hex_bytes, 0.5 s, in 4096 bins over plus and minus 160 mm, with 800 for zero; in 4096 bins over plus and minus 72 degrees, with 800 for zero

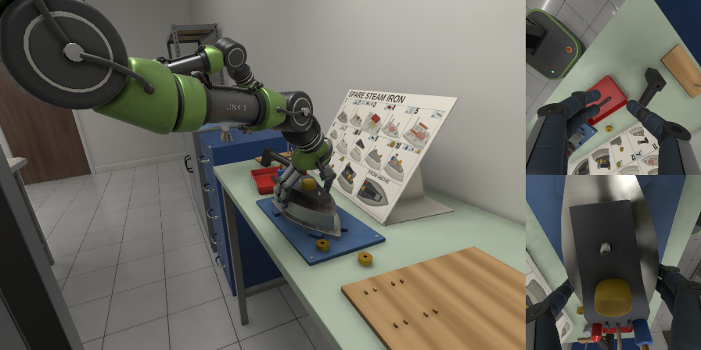R 81 288 620, -11 95 28, -94 -1 -34, 100, tips 0 -58 146, 12 59 147, -12 60 147. L -51 170 917, 0 100 0, 51 0 86, 36, tips 0 27 145, 12 -26 146, -12 -26 147. Base. Camera 344, -3 35 94, 100 8 0

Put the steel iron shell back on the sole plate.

8177FF844800800800525800800800800800800800800800800800800800800800B70800800800800800800800800800800800800
